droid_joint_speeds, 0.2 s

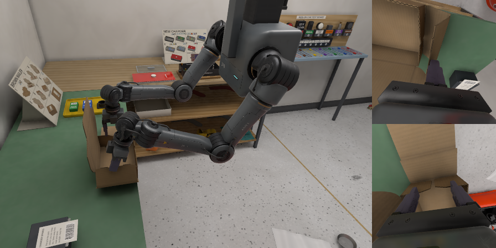R joints 33 -10 0 69 -35 -105 -50, 591 -120 905, 0 0 -100, -100 2 0, 79. L joints 23 -2 -4 92 -22 -95 26, 605 176 950, 34 0 -94, 0 100 0, 0. Torso joints 485. Base. Camera 547 899 1632, -24 -79 -56, -96 26 5

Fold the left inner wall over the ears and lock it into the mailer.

[0.00, 0.00, 0.00, 0.00, 0.00, 0.00, 0.00, 0.14, 0.07, 0.00, -0.37, -0.08, 0.13, 0.01, 0.25, 0.57, 0.000, 0.000, 0.000, 0.00]
